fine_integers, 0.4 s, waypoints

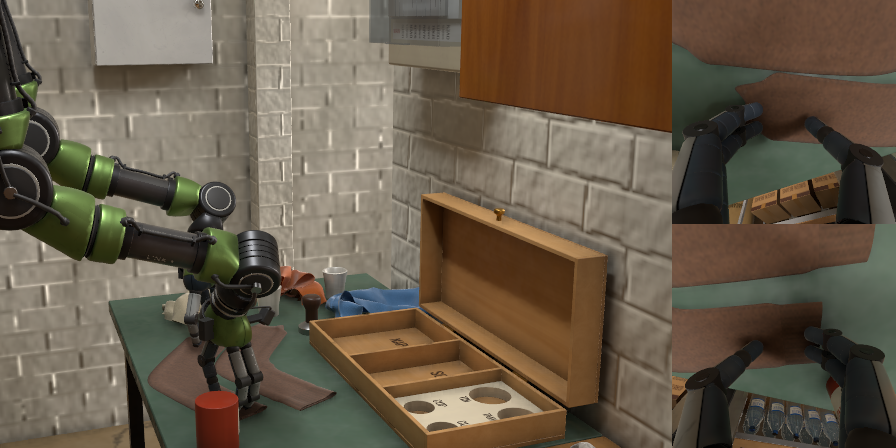R 405 -159 24, 0 0 -100, 39 -92 0, 45, tips 0 -32 146, 12 30 146, -12 30 146. L 431 134 24, 0 0 -100, -55 -84 0, 46, tips 0 32 145, 12 -31 146, -12 -31 146. Base. Camera 109 -1396 586, 35 91 -23, 93 -36 0
40518,-15900,2360,-30766,-6329,5,4520,0,-3207,14561,1152,3022,14620,-1151,3022,14620,43099,13361,2415,30093,-8949,-70,4604,0,3210,14539,1152,-3105,14643,-1152,-3104,14643,0,0,0

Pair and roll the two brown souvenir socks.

40467,-15949,1852,-30763,-6331,-28,4558,0,-3235,14565,1151,3059,14626,-1151,3058,14626,43091,13391,1855,30097,-8940,-41,4617,0,3188,14484,1151,-3116,14637,-1151,-3116,14637,-2,-6,1
